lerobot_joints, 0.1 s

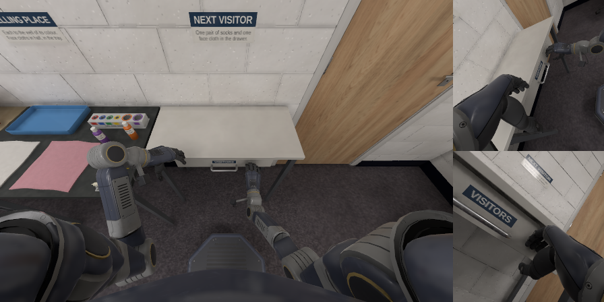R joints -24 3 2 39 27 53 -18, 510 -116 689, 81 0 -59, 59 0 81, 41, tips 15 19 124, 21 74 125, 4 75 125, -13 74 121, -28 77 109. L joints 53 11 -34 118 40 -103 -45, 390 214 923, 0 0 -100, -71 70 0, 90, tips 15 6 124, 21 -99 126, 4 -99 125, -13 -100 122, -27 -99 105. Torso joints 609. Base. Head 0 55. Camera 104 1 1459, 57 0 -82, 0 -100 0
{"right_j1.pos": -23.9, "right_j2.pos": 2.7, "right_j3.pos": 2.4, "right_j4.pos": 39.2, "right_j5.pos": 27.3, "right_j6.pos": 52.6, "right_j7.pos": -17.8, "right_grip.pos": 43, "right_thumb_x.pos": 15.2, "right_thumb_y.pos": 18.9, "right_thumb_z.pos": 124.0, "right_index_x.pos": 20.9, "right_index_y.pos": 74.4, "right_index_z.pos": 125.4, "right_middle_x.pos": 4.1, "right_middle_y.pos": 75.1, "right_middle_z.pos": 125.4, "right_ring_x.pos": -12.9, "right_ring_y.pos": 74.5, "right_ring_z.pos": 121.5, "right_little_x.pos": -27.6, "right_little_y.pos": 76.9, "right_little_z.pos": 109.3, "left_j1.pos": 52.6, "left_j2.pos": 11.4, "left_j3.pos": -34.1, "left_j4.pos": 118.1, "left_j5.pos": 40.2, "left_j6.pos": -103.5, "left_j7.pos": -44.6, "left_grip.pos": 94, "left_thumb_x.pos": 14.8, "left_thumb_y.pos": 5.9, "left_thumb_z.pos": 124.3, "left_index_x.pos": 20.9, "left_index_y.pos": -98.7, "left_index_z.pos": 125.8, "left_middle_x.pos": 3.8, "left_middle_y.pos": -99.2, "left_middle_z.pos": 125.1, "left_ring_x.pos": -12.6, "left_ring_y.pos": -100.1, "left_ring_z.pos": 121.7, "left_little_x.pos": -27.5, "left_little_y.pos": -98.7, "left_little_z.pos": 105.3, "t1.pos": 609.1, "forward.pos": 0.0, "left.pos": 0.0, "turn_left.pos": 0.0, "pan.pos": 0.1, "tilt.pos": 55.0}

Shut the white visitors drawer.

{"right_j1.pos": -23.2, "right_j2.pos": 4.0, "right_j3.pos": 2.8, "right_j4.pos": 38.2, "right_j5.pos": 26.3, "right_j6.pos": 51.9, "right_j7.pos": -17.4, "right_grip.pos": 44, "right_thumb_x.pos": 15.3, "right_thumb_y.pos": 18.7, "right_thumb_z.pos": 124.0, "right_index_x.pos": 20.9, "right_index_y.pos": 73.9, "right_index_z.pos": 125.6, "right_middle_x.pos": 4.0, "right_middle_y.pos": 76.6, "right_middle_z.pos": 125.9, "right_ring_x.pos": -12.9, "right_ring_y.pos": 74.6, "right_ring_z.pos": 121.4, "right_little_x.pos": -27.6, "right_little_y.pos": 77.0, "right_little_z.pos": 109.4, "left_j1.pos": 52.6, "left_j2.pos": 11.5, "left_j3.pos": -34.1, "left_j4.pos": 118.0, "left_j5.pos": 40.2, "left_j6.pos": -103.5, "left_j7.pos": -44.5, "left_grip.pos": 93, "left_thumb_x.pos": 15.0, "left_thumb_y.pos": 5.7, "left_thumb_z.pos": 124.8, "left_index_x.pos": 20.9, "left_index_y.pos": -98.8, "left_index_z.pos": 125.9, "left_middle_x.pos": 3.8, "left_middle_y.pos": -99.2, "left_middle_z.pos": 125.1, "left_ring_x.pos": -12.8, "left_ring_y.pos": -100.1, "left_ring_z.pos": 121.5, "left_little_x.pos": -27.6, "left_little_y.pos": -100.0, "left_little_z.pos": 105.0, "t1.pos": 609.1, "forward.pos": 0.0, "left.pos": -0.1, "turn_left.pos": 0.0, "pan.pos": 0.1, "tilt.pos": 55.0}
